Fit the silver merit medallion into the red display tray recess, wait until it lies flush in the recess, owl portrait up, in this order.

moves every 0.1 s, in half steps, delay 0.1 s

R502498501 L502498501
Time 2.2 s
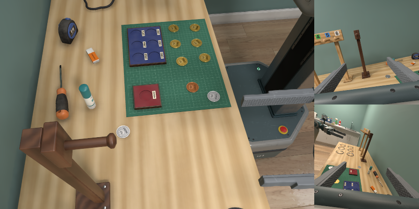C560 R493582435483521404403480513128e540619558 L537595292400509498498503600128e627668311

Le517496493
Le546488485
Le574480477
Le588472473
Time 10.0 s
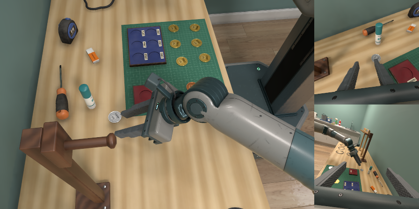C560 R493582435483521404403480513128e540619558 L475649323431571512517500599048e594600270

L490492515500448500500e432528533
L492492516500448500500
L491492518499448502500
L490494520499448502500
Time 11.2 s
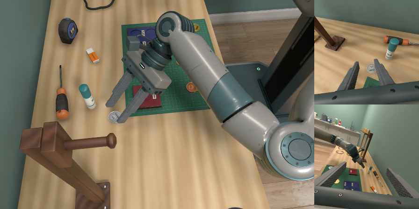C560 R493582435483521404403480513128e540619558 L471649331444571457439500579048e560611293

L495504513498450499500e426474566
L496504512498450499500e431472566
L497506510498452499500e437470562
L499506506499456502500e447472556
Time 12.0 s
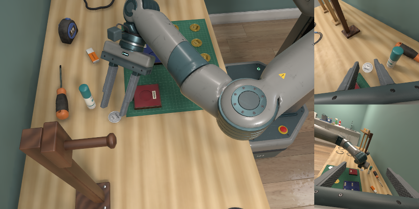C560 R492582435483521404403480513128e540619558 L469651334470571436409500542048e542604310

hold
hold
hold
L501510494
L500520491e502498496
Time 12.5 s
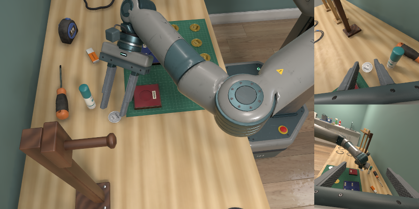C560 R493582435483521404403480513128e540619558 L469652334472571435408500540048e540603311

L500530487e503496495
L499530488e500490496
L500524491e499490497
L501518494e498490499
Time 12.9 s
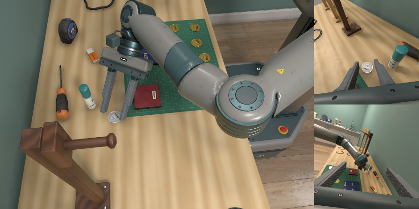C560 R493582435483521404403480513128e540619558 L468656333472571435408500540048e541602310

Le497492501
L501504498
hold
hold
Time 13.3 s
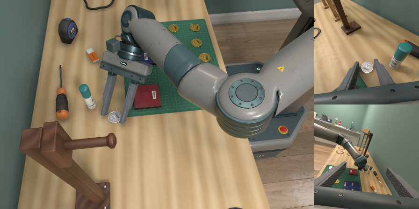C560 R493582435483521404403480513128e540619558 L468658332472571435408500540048e541601310

hold
L501502498500500500482
hold
hold
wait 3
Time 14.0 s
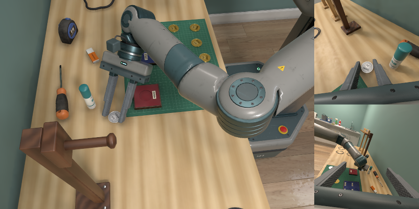C560 R493582435483521404403480513128e540619558 L468658332472570435408500540037e541601310

hold
L503502499500500500491
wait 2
L503492499501502498500e498488499
L504482502503506499500e499474493
L515466510503514499500e503448481
L532456525502524501500e507426472
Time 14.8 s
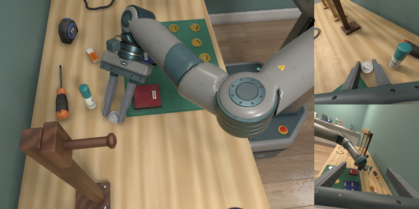C560 R492583435483521404403480513128e540619558 L468657332471571435409500541037e541599310

L556454544500534500500e512410468
L577462560500538500500e509402473
L593476569501540498500e510420480
Re497504496 L598488572501540498500e505428489
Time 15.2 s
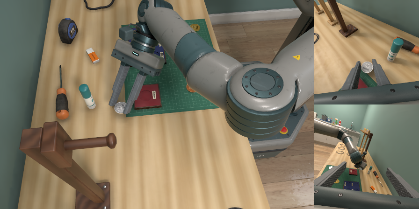C560 R493582435483521404403480513128e540618558 L474651338461570441416499555037e542587305

L586498564499542497500e509448487
L569506553499542497500
L545512532501530498500
L521516515501518498500
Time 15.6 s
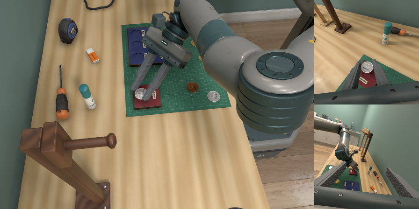C560 R493582435483521404403480513128e540619558 L488650348449570451431500572037e544577303

L507514504
L502512501
L500506500
hold
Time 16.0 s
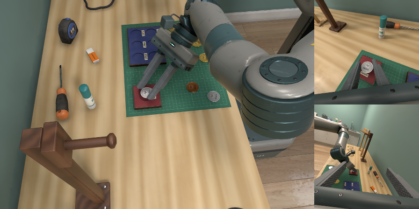C560 R492583435483521404403480513128e540619558 L490652350446571455436500577037e545578301

hold
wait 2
L501502498
L499506497
L497508496
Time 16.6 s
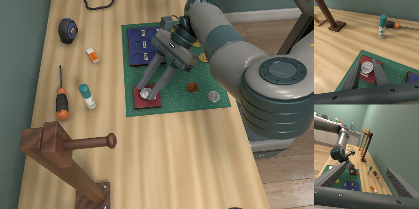C560 R493582435483521404403480513128e540619558 L490653350446571455436500577037e545579301

L497508496
hold
L500502500
hold
